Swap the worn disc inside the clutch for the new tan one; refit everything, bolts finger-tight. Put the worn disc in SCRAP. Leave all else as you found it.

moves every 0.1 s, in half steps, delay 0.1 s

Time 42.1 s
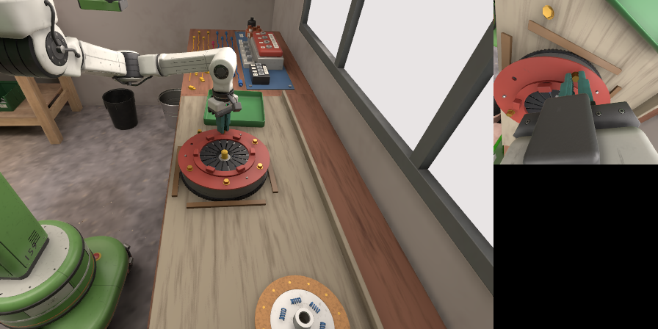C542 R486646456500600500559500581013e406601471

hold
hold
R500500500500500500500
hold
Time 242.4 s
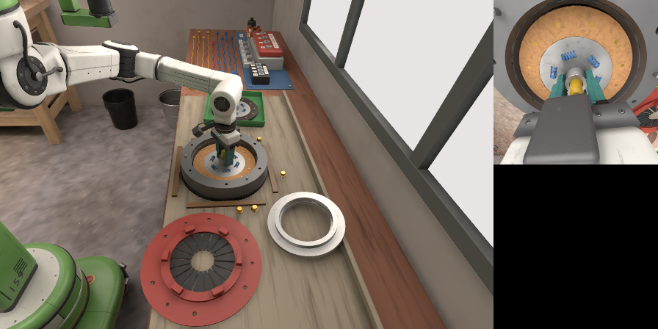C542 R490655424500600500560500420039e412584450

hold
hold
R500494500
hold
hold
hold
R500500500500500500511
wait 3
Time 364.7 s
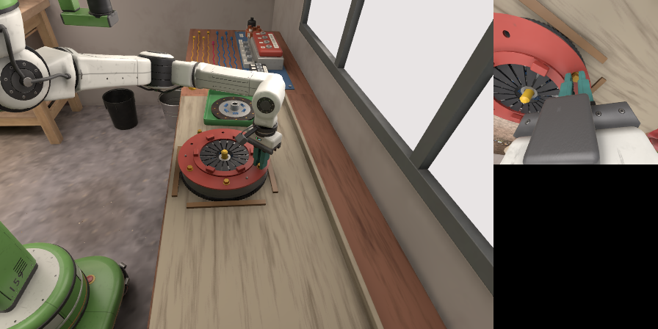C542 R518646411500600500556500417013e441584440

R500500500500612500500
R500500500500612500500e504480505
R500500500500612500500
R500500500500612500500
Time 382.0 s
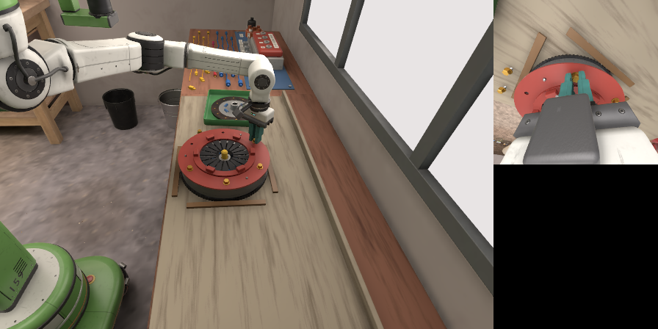C542 R515646443500600500567500426013e433576447

R500500500500614500500
R500500500500614500500
R498500501500614500500
R500500503500614500500e501490502
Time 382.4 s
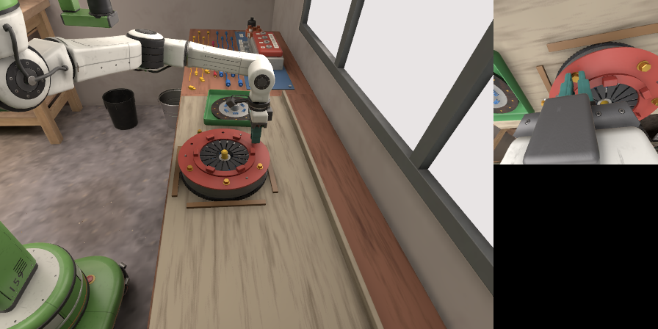C542 R515646443500600500482500402013e433574447

R501500502501612502500
R501500502501612502500
R501500502500614500500e503492500
R501500502500614500500
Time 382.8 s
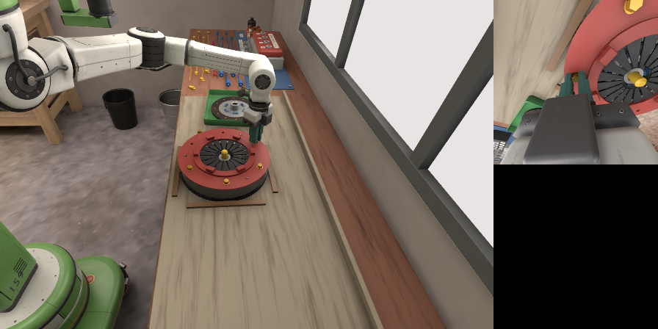C542 R515646443500600500422500438013e434572447

R501500502500612500500
R501500502500612500500e496494501
R501500502500614500500
R501500502500614500500e503492500
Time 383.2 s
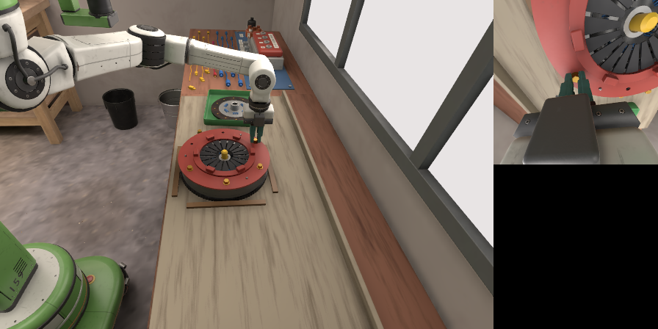C542 R515646443499600500403499524013e434571447

R501500502499614498500
R501500502499614498500
R501500502500612500500e500496500
R501500502502604499510
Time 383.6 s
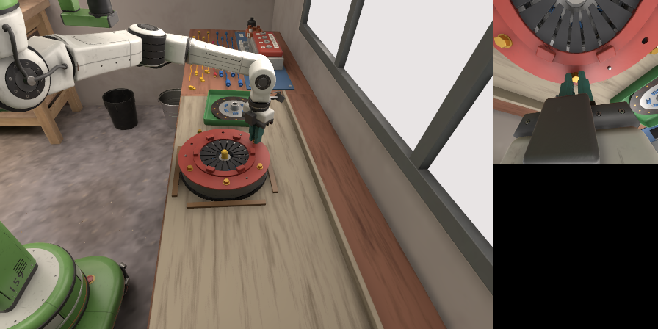C542 R515646443499600500442500582013e435571447

R501500502500568497500
R501500502499528498500
hold
hold
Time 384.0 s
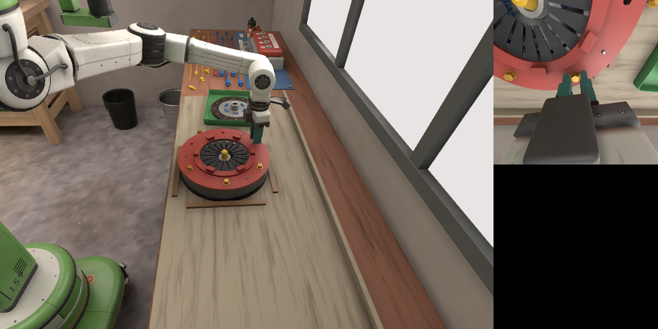C542 R515646443500600500470500595023e434571447

hold
R499498498500492500500
R499500498500454500500e498494501
R499500498500414500500
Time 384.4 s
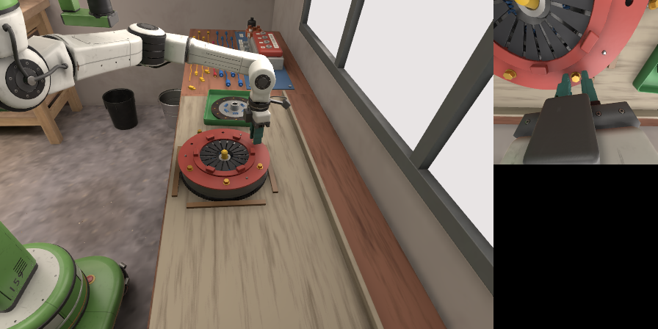C542 R515646443500600500450500587023e434570447

R500498500501394502500
R500498500501388502500e502502499
R500500500500388500500
R498500501502388499500
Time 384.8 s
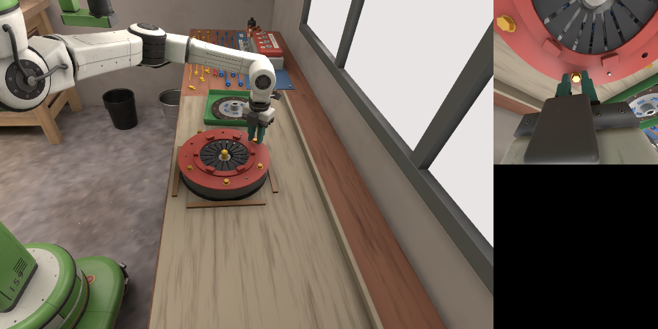C542 R515646443500600500403500525023e434571447

R498500501500388500500e500502500
R500498500500388500500
R500498500500388500500
R499500498500388500500e497506500
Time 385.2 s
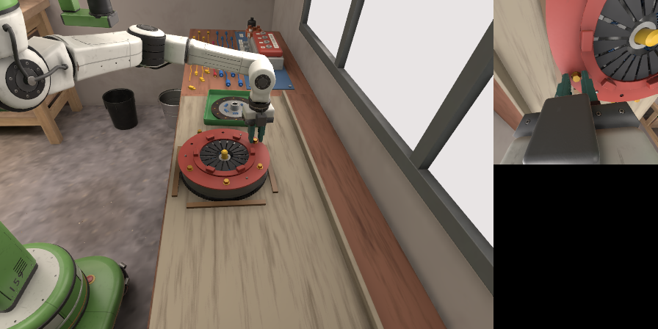C542 R515646443500600500415500447023e434572447

R500498500500388500500
R500498500500388500500
R499500498500388500500e500502500
R499500498500388500500
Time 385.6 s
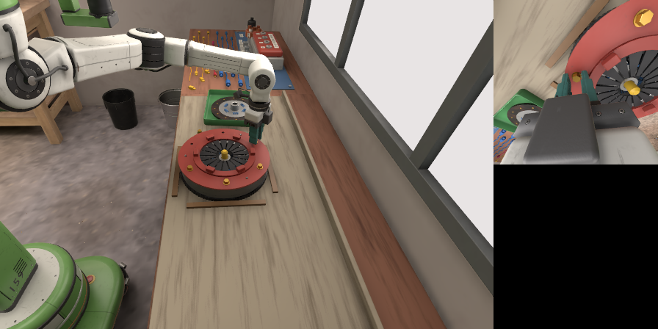C542 R515646443500600500479500402023e433573447

R500498500500388500500
R500500500500388500500e499508498
R500500500500388500500
R500498500500390500500
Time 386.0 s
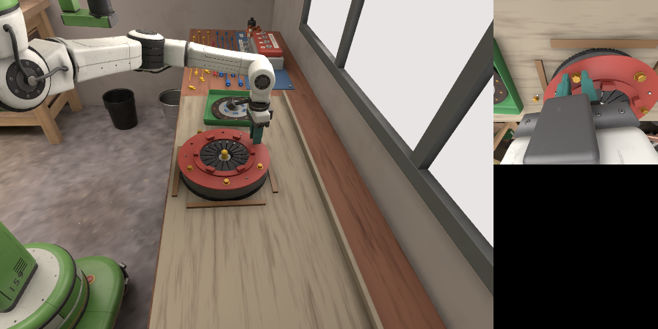C542 R515646443500600500556500417023e433575447

R500498500500390500500e499508498
R500500500500388500500
R499500498500388500500e502506499
R499500498500388500500
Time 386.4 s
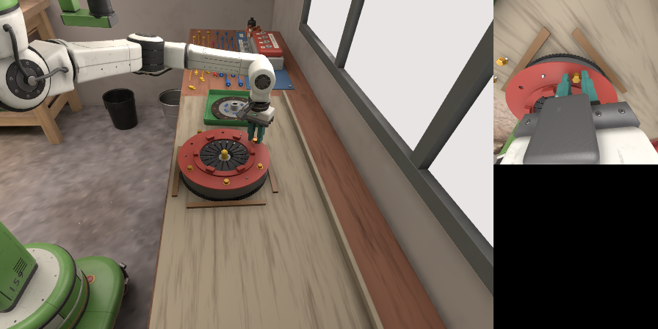C542 R515646443500600500596500473023e433577446

R500498500500388500500e499506498
R500500500500388500500
R500500500500388500500e499506498
R500500500500396500500
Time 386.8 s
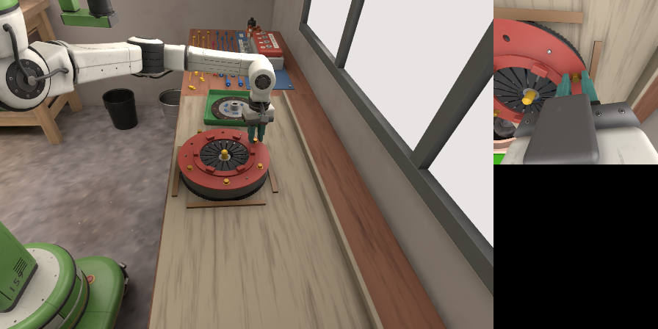C542 R515646443500600500581500559023e433579446

R500498500500432500500
hold
hold
hold
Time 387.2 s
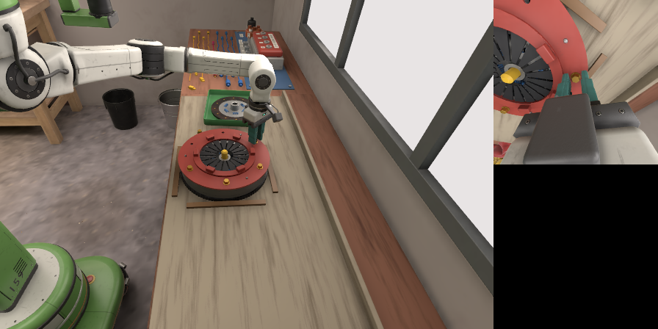C542 R515646443500600500567500574023e433579446

R500498500500500500485
hold
hold
hold
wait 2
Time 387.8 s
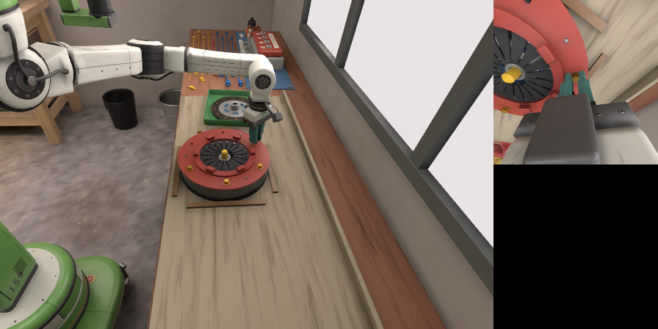C542 R515646443500600500567501574013e433579446

R500500500502524499500
R500500500502566499500e500490503
R500500500500600500500
R500500500500610500500
